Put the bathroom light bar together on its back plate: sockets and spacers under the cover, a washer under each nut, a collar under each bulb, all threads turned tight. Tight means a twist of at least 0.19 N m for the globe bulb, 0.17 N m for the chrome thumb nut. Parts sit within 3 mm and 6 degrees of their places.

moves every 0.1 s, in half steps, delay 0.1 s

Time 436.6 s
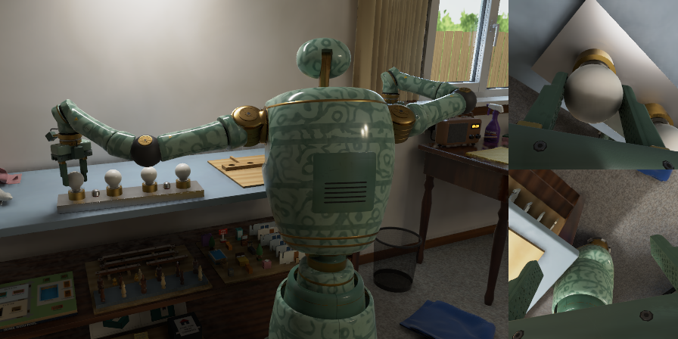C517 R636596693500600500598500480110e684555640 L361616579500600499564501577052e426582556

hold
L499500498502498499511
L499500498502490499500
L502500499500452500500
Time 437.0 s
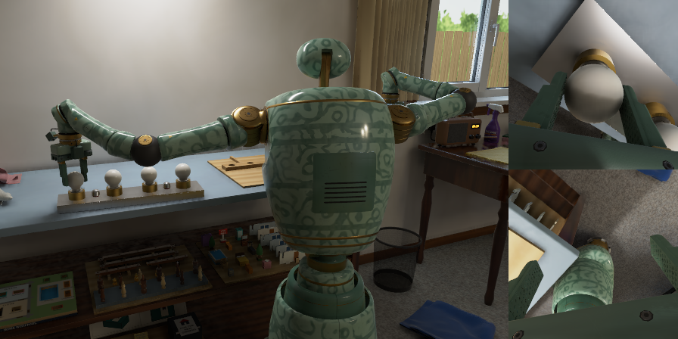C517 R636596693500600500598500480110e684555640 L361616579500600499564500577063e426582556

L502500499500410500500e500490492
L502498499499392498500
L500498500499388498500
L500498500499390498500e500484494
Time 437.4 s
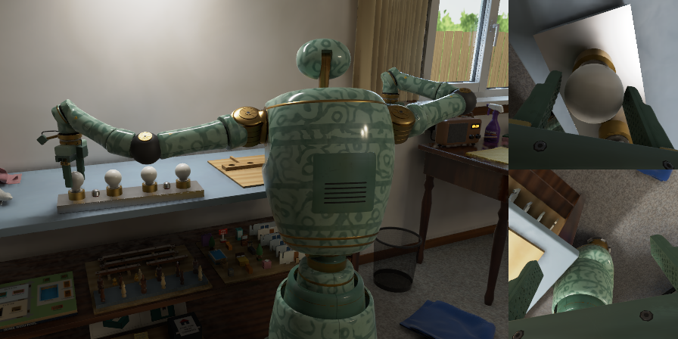C517 R636596693500600500598500480110e684555640 L361616579500600499504501600063e426580554

L499500498500390500500
L500500500499390498500
L502500499499388498500e499486496
L502498499499388498500
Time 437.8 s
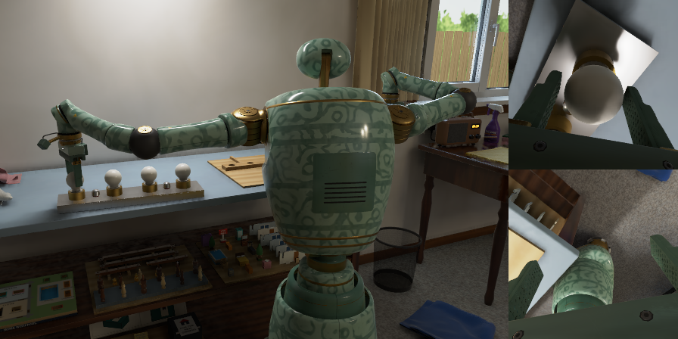C517 R636596693500600500598500480110e684555640 L361616579501600499437501578063e426576553

L500498500499388498500
L499498498499388498500e503480495
L500500500499390498500
L500500500497390499500e503484497
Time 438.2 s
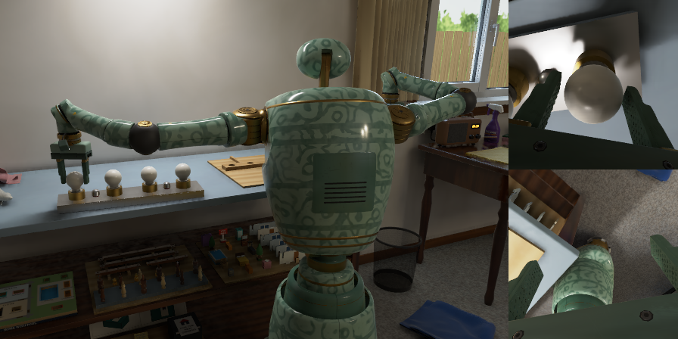C517 R636596693500600500598500480110e684555640 L361616579501600500400501505063e426572552

L500498500499390498500
L502498499500390500500
L501500497499388498500e503484495
L500500500499388498500
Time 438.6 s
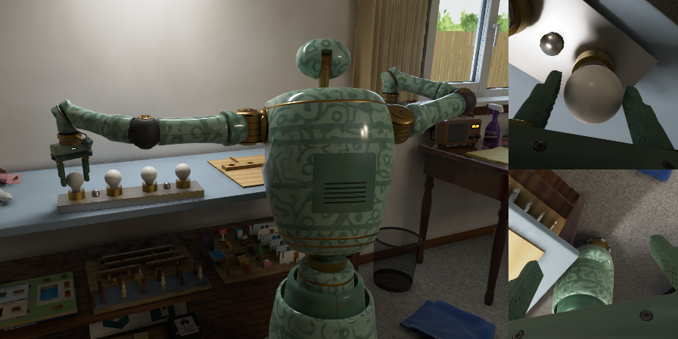C517 R636596693500600500598500480110e684555640 L361616579501600500436500423063e427567551

L498500501499388498500
L500498500499390498500e504480499
L502498499500390500500
L502498499500390500500e501480497
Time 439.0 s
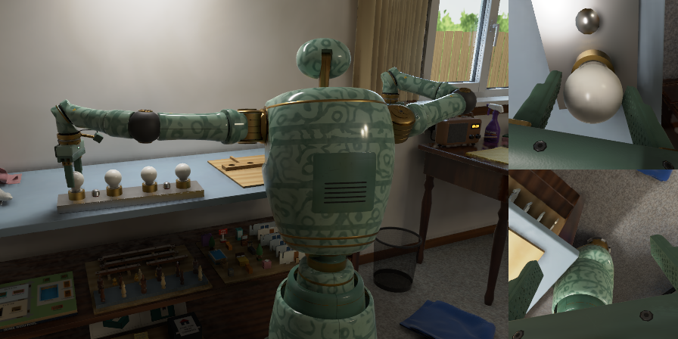C517 R636596693500600500598500480110e684555640 L361616579501600500513500401063e427563551

L499498498499390498500
L500500500499388498500
L500500500499396498460e504484501
L500498500500436500460
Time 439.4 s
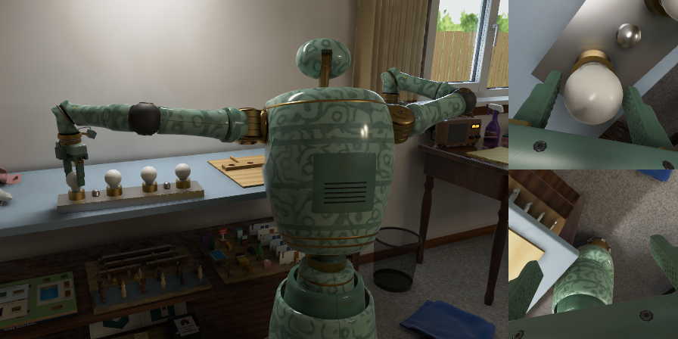C517 R636596693500600500598500480110e684555640 L361616579501600500582500442062e427558551

L499498498500486500460
L499500498501544502490
L499500498501588502490
L500500500501608502490
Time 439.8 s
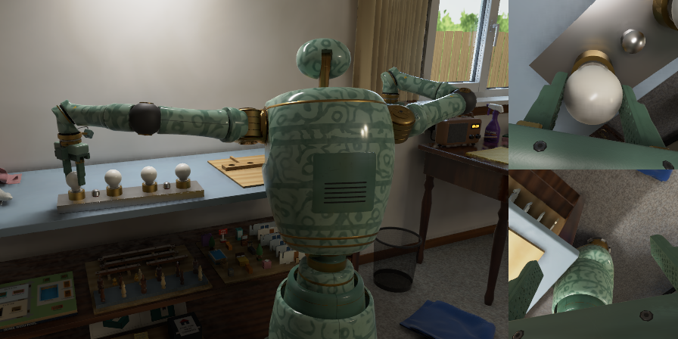C517 R636596693500600500598500480110e684555640 L361616579500600500579500439052e428558551

L500500500501612502500e499526496
L500500500501612502500
L500500500503612501500
L500500500503612501500e498524501
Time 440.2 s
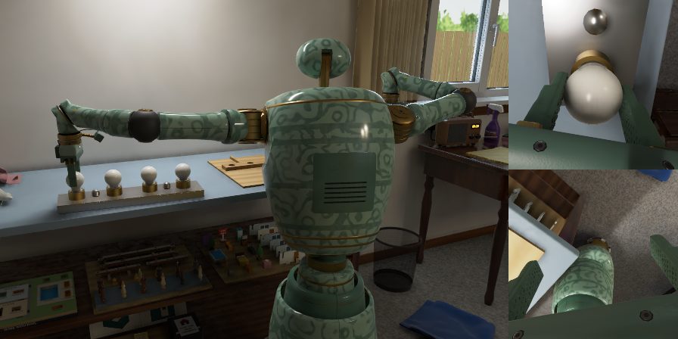C517 R636596692500600500598500480110e684555640 L361616579501600500508500400052e427563551

L500500500503612501500
L500500500503610501500
L501500502503612501500e497522503
L501500502503612501500
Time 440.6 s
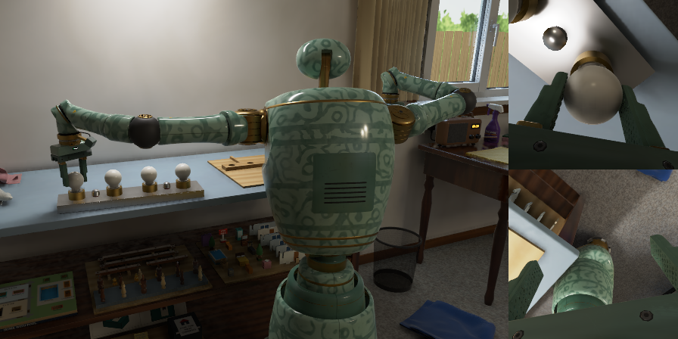C517 R636596693500600500598500480110e684555640 L361616579501600499432500427052e427567551

L501500502503610501500
L500500500503612501500e499518503
L500500500502612499500
L500500500502612499500e500522506
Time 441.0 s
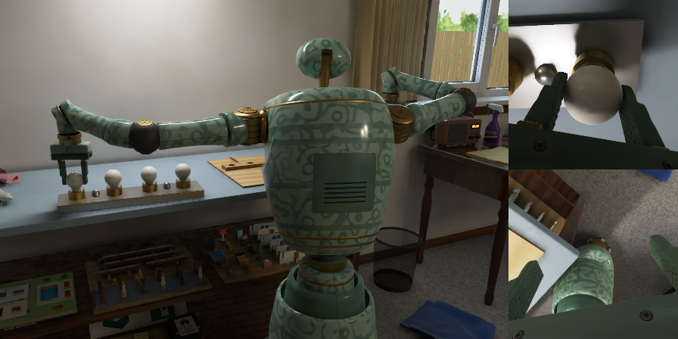C517 R636596693500600500598500480110e684555640 L361616579501600499400501490052e427571551

L502500499503612501500
L502500499503610501500
L502500499500610500500e500522506
L502500499500612500500
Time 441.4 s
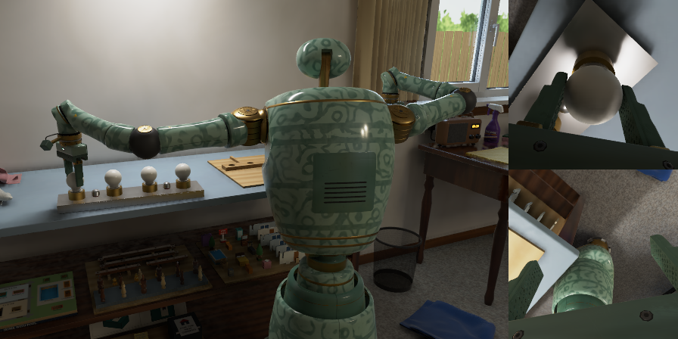C517 R636596692500600500598500480110e684555640 L361616579500600499433501574052e426575552

L502500499500612500500
L502500499502612499500e500518508
L502500499502612499500
L502500499502610499500
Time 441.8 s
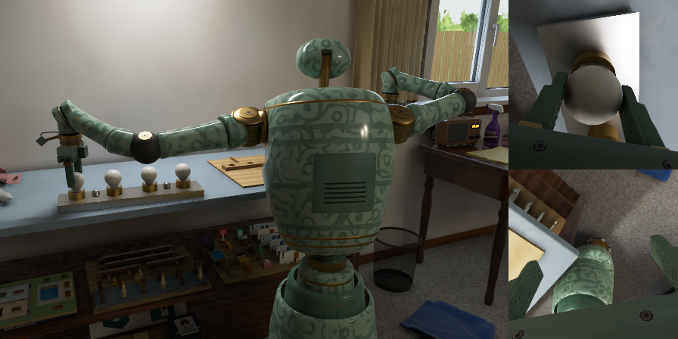C517 R636596692500600500598500480110e684555640 L361617579500600499510501599052e426579554

L501500497503602501500e497518509
L501500497503566501500
L501500497500524500500
hold
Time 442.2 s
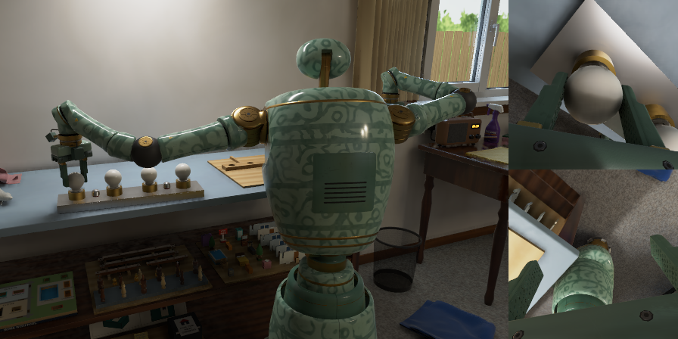C517 R636596693500600500598500480110e684555640 L361617579499600500564500576052e426583555

hold
L499500498499498498511
L500500500499490498500
L502500499499450498500
L501500497499406498500e501486491
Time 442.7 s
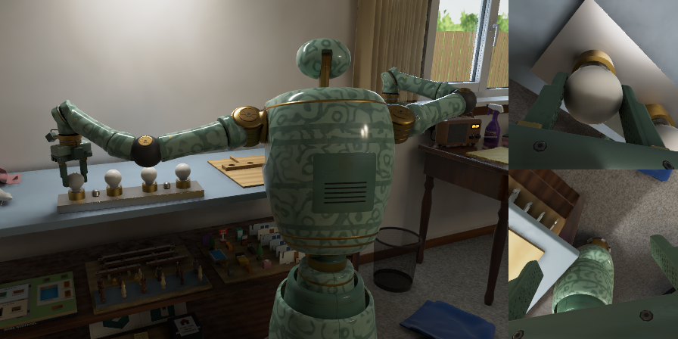C517 R636596693500600500598500480110e684555640 L361617579500600500562500578052e426582556

L501500497499384498500
L502498499499380498500e500482492
L500498500499380498500
L500498500499380498500e499482496
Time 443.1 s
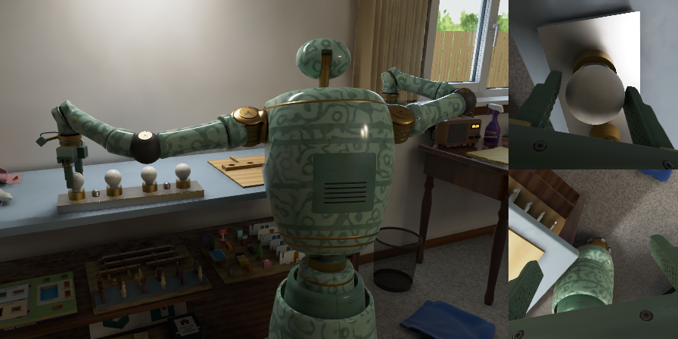C517 R636596693500600500598500480110e684555640 L361617579500600499490501599063e426579554

L500500500499380498500
L500500500499382498500
L502498499499382498500e499484496
L502498499499382498500
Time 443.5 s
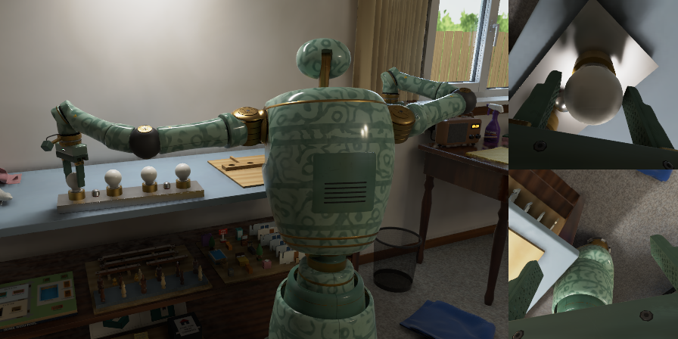C517 R636596693500600500598500480110e684555640 L361617579501600499416501555063e426574552

L500500500499382498500
L500500500499380498500e503478495
L500498500499382498500
L500498500499382498500e501484497
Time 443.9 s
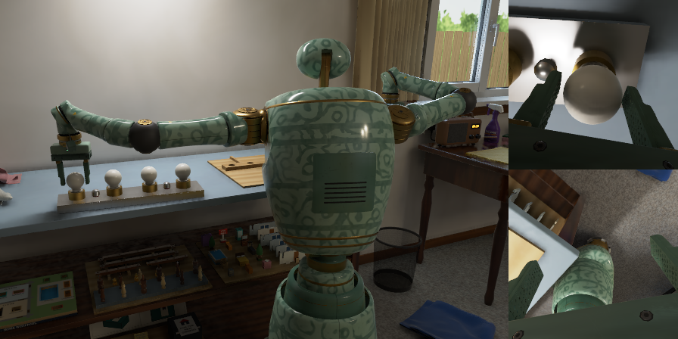C517 R636596693500600500598500480110e684555640 L361617579501600500405501470063e427570551

L500498500499382498500
L502500499499380498500
L502500499499380498500e501480497
L500498500499382498500
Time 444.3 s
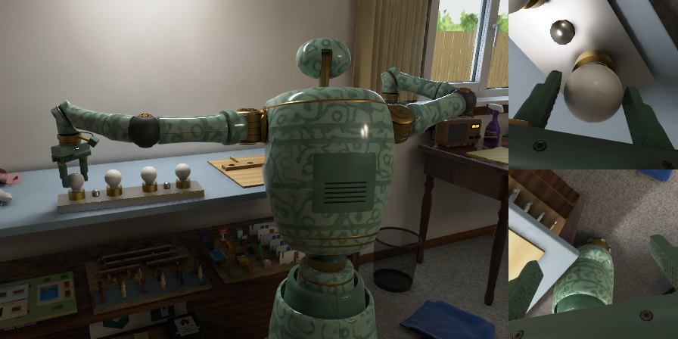C517 R636596693500600500598500480110e684555640 L361617579501600500463501407063e427566551

L500498500499382498500
L499500498499380498500e504480499
L499500498500380500500
L500498500500390500460
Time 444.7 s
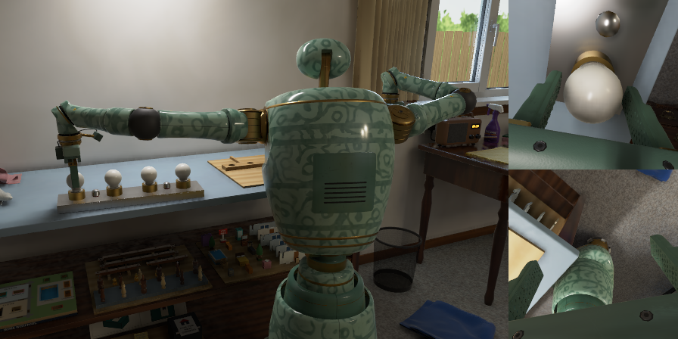C517 R636596693500600500598500480110e684555640 L361617579501600500549500413063e427561551

L500498500499432498460
L500500500500484500460
L502500499500546500490e501518496
L502500499500594500490
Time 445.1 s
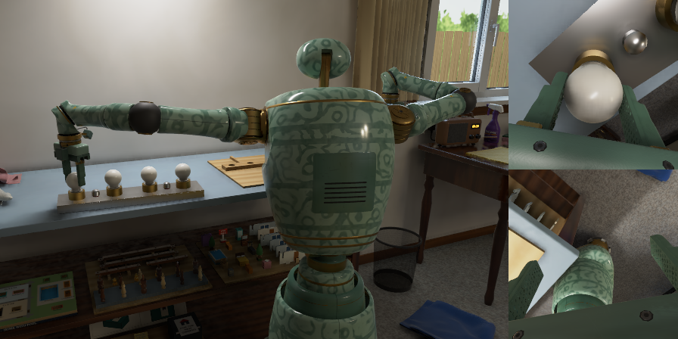C517 R636596693500600500598500480110e684555640 L361617579500600500585500448052e428558551

L500500500502614499490
L502500499503618501500
L502500499503618501500e499526498
L500500500501616502500
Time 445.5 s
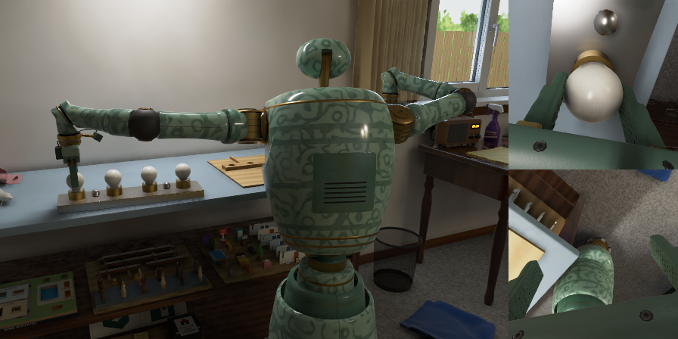C517 R636596693500600500598500480110e684555640 L361617579501600500525500403052e427562551

L500500500503616501500
L500500500503616501500
L500502500503616501500e497524503
L500502500501618502500
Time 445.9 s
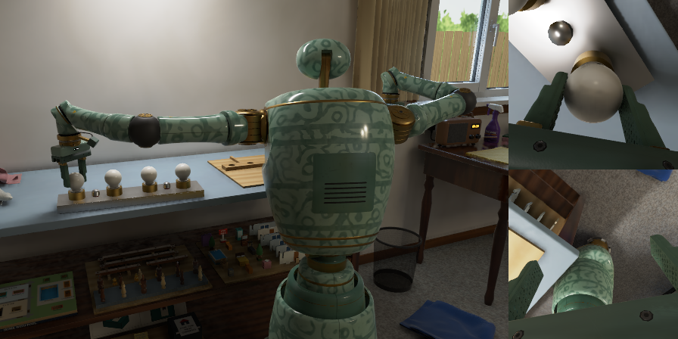C517 R636596693500600500598500480110e684555640 L361617579501600500442501418052e427567551

L500502500503618501500
L500502500503616501500e501526502
L500502500503616501500
L502502499503616501500
